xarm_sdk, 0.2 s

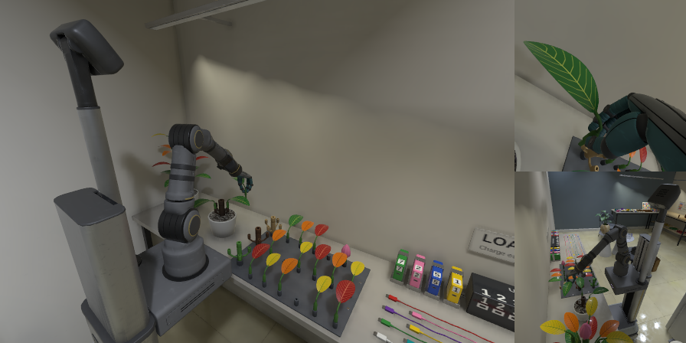R 504 122 235, 1 -1 -100, 95 -32 1, 5, tips 13 30 104, 20 48 105, 5 47 105. Base. Camera -299 -597 715, 74 59 -34, 62 -78 -2
arm.set_servo_cartesian([504.1, 121.6, 235.0, 179.6, 0.3, 71.5])
arm.set_gripper_position(50)
arm.move_thumb(13.4, 30.0, 104.2)
arm.move_index(20.3, 47.8, 105.2)
arm.move_middle(5.4, 46.9, 105.1)
base.move(0.0, 0.0, 0.0)

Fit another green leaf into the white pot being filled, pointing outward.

arm.set_servo_cartesian([474.0, 204.3, 239.6, 179.9, -0.1, 84.0])
arm.set_gripper_position(0)
arm.move_thumb(13.5, 34.4, 103.0)
arm.move_index(19.6, 44.7, 104.2)
arm.move_middle(5.3, 45.7, 103.7)
base.move(0.0, 0.1, 0.0)
